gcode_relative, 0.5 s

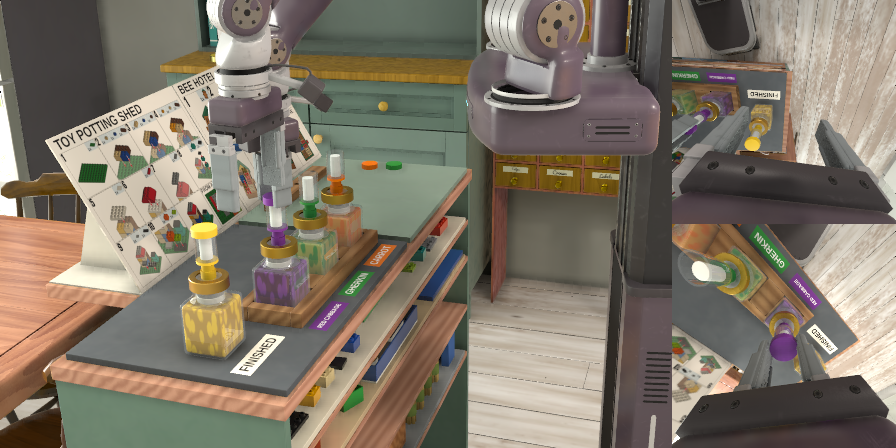R 440 166 1066, 0 -1 -100, -68 73 0, 36. L 414 394 1154, 1 0 -100, 34 94 0, 94. Base. Camera 120 1490 1534, 16 -92 -36, -99 -15 -4

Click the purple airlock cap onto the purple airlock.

T1 G91 G1 X-1.7 Y-0.2 Z-14.0 A0.0 B0.0 C0.0 S23.9
T2 G91 G1 X-0.7 Y-0.6 Z0.5
